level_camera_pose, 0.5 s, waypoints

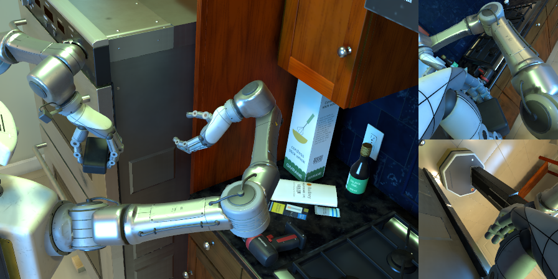R -22 845 1221, -80 28 53, -28 61 -75, 69, tips 12 8 134, 25 94 136, 7 94 136, -11 94 131. L -240 794 1000, -11 99 -2, -99 -11 -8, 52, tips 13 -17 134, 25 -85 135, 7 -86 135, -11 -86 131. Camera 1214, 3 58 81, 100 -5 0
R494711555420528553472561425069t500500500i500500500m500500500r500500500 L440699500489599498401489492052t500500500i500500500m500500500r500500500

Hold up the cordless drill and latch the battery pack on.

R515725558451554569431524432070i500499500m500499500 L447693507498598480407490464037t502463489i499522495m500512497r500506499
